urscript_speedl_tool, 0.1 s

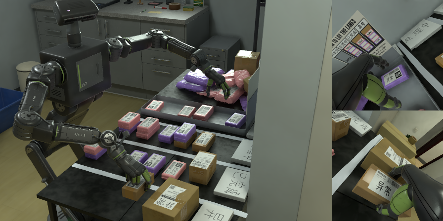R -124 977 1297, 7 100 -2, 89 -7 -45, 60, tips 15 8 125, 24 83 125, 6 83 125, -10 43 56, -22 42 51. L 252 891 1941, 7 100 -3, -87 8 49, 88, tips 15 5 125, 24 -98 126, 7 -98 125, -10 -40 66, -21 -39 59. Base. Camera 1073, -1 45 89, 100 2 0

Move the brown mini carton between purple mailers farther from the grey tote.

speedl(in_tool([-0.021, -0.016, 0.138, 0.00, 0.00, 0.00]), a=5) # right
rq_move(137) # right
set_thumb([0.000, 0.000, 0.000]) # right
set_index([0.000, 0.000, 0.000]) # right
set_middle([0.000, 0.000, 0.000]) # right
set_ring([0.000, 0.000, 0.000]) # right
set_little([0.000, 0.000, 0.000]) # right
speedl(in_tool([0.000, 0.000, 0.000, 0.00, 0.00, 0.00]), a=5) # left
rq_move(22) # left
set_thumb([0.000, 0.000, 0.000]) # left
set_index([0.000, 0.000, 0.000]) # left
set_middle([0.000, 0.000, 0.000]) # left
set_ring([0.000, 0.000, 0.000]) # left
set_little([0.000, 0.000, 0.000]) # left
set_base([0.000, 0.000, 0.00])
